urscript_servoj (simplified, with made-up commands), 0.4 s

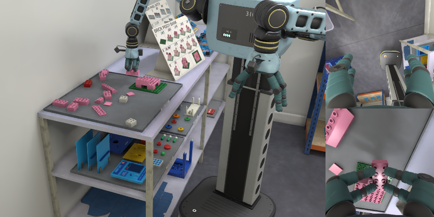R joints 29 128 -105 110 126 -21 103, 61 -587 72, 0 -1 -100, -87 -49 1, 14, tips 19 -15 109, 19 16 109, -19 15 109, -19 -15 109. L joints 106 48 -94 91 -79 98 -47, 504 237 328, 0 0 -100, 0 -100 0, 112, tips 19 66 131, 19 -66 131, -19 -66 131, -19 66 131. Torso joints 757. Base. Camera 1358 523 728, -73 -51 -45, -58 81 2
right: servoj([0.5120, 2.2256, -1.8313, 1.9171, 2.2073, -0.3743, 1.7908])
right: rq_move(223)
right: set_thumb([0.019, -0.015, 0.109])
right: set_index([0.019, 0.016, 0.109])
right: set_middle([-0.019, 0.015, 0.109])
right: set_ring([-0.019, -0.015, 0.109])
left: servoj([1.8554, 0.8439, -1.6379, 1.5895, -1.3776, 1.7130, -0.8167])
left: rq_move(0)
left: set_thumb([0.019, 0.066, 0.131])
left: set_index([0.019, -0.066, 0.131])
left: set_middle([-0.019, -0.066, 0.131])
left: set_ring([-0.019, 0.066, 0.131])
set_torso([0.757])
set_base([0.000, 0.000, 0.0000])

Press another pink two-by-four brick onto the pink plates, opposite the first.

right: servoj([0.2836, 2.3001, -1.9277, 2.2536, 2.2156, -0.0142, 2.0115])
right: rq_move(255)
right: set_thumb([0.019, -0.007, 0.104])
right: set_index([0.019, 0.003, 0.100])
right: set_middle([-0.019, 0.004, 0.101])
right: set_ring([-0.019, -0.004, 0.101])
left: servoj([1.8553, 0.8426, -1.6378, 1.5886, -1.3774, 1.7127, -0.8162])
set_base([0.000, 0.000, 0.0005])
